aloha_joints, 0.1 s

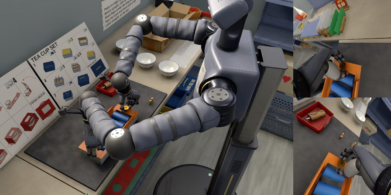R joints 90 10 -111 94 95 -93 -164, 436 -37 80, 8 20 -98, -37 -90 -21, 32, tips 15 24 124, 24 70 125, 6 70 125, -10 40 66, -22 40 59. L joints 81 35 -98 89 78 -101 169, 524 221 79, 8 -19 -98, 38 -90 21, 33, tips 15 -23 125, 24 -71 125, 7 -70 125, -10 -40 66, -21 -39 60. Torso joints 761. Base. Camera 206 921 1055, 10 -73 -68, -99 -17 3
[1.420, 0.606, -1.716, 1.559, 1.364, -1.770, 2.946, 0.34, 0.015, -0.023, 0.125, 0.024, -0.071, 0.125, 0.007, -0.070, 0.125, -0.010, -0.040, 0.066, -0.021, -0.039, 0.060, 1.569, 0.167, -1.934, 1.643, 1.666, -1.623, -2.860, 0.33, 0.015, 0.024, 0.124, 0.024, 0.070, 0.125, 0.006, 0.070, 0.125, -0.010, 0.040, 0.066, -0.022, 0.040, 0.059, 0.761, 0.000, 0.000, 0.000]

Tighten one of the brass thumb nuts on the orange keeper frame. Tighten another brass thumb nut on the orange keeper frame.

[1.419, 0.605, -1.717, 1.558, 1.365, -1.770, 2.944, 0.34, 0.015, -0.022, 0.125, 0.024, -0.071, 0.125, 0.007, -0.070, 0.125, -0.010, -0.039, 0.065, -0.021, -0.039, 0.060, 1.568, 0.165, -1.934, 1.640, 1.667, -1.624, -2.857, 0.33, 0.015, 0.023, 0.124, 0.024, 0.070, 0.125, 0.006, 0.070, 0.125, -0.010, 0.040, 0.066, -0.021, 0.039, 0.059, 0.761, 0.000, 0.000, 0.000]
